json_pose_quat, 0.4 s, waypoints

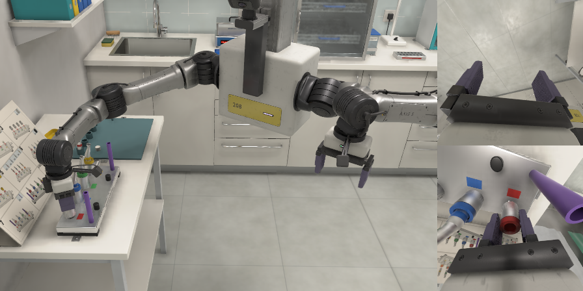R 678 -298 85, 0 0 -100, 53 85 0, 33. L 399 398 303, 0 0 -100, 0 -100 0, 94. Base. Camera 1210 562 851, -72 -45 -53, -54 84 2
{"right": {"position": [0.678, -0.298, 0.085], "rotation": [0.000, -0.277, -0.961, -0.001], "gripper": 0.033}, "left": {"position": [0.399, 0.398, 0.303], "rotation": [0.000, -1.000, 0.000, 0.000], "gripper": 0.094}, "base": [0.000, 0.000, 0.000]}

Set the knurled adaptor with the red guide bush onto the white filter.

{"right": {"position": [0.678, -0.298, 0.082], "rotation": [0.001, -0.577, -0.817, 0.000], "gripper": 0.000}}
